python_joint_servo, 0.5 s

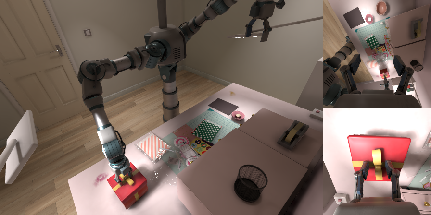R joints 58 109 -106 86 -72 45 -18, 127 -718 113, -1 0 -100, 23 97 0, 45. L joints 128 -12 -108 38 -47 104 96, 504 -86 592, 0 0 -100, 72 -69 0, 85. Torso joints 439. Base. Camera 529 -957 817, -44 67 -60, 87 49 -9
right.servo_j([1.015, 1.898, -1.857, 1.500, -1.256, 0.783, -0.322])
right.gripper.move(0.045)
left.servo_j([2.242, -0.202, -1.881, 0.667, -0.825, 1.822, 1.672])
left.gripper.move(0.085)
torso.move(0.439)
base.move(0.000, 0.000, 0.000)

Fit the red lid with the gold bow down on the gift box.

right.servo_j([1.025, 1.989, -1.753, 1.577, -1.305, 0.895, -0.291])
left.servo_j([2.244, -0.195, -1.881, 0.681, -0.825, 1.816, 1.677])
torso.move(0.440)
